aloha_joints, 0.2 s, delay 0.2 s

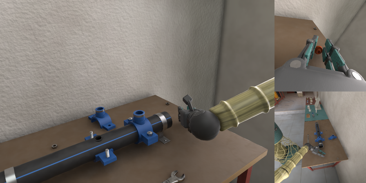R joints 90 55 62 116 5 85 114, 810 -359 49, 83 -46 -32, -48 -88 0, 25. Torso joints 601. Camera 250 182 453, 80 -46 -37, -51 -86 -4
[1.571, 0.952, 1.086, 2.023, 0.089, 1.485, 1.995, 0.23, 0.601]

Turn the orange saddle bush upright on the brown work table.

[1.548, 0.945, 1.074, 2.056, 0.064, 1.527, 2.024, 0.22, 0.601]
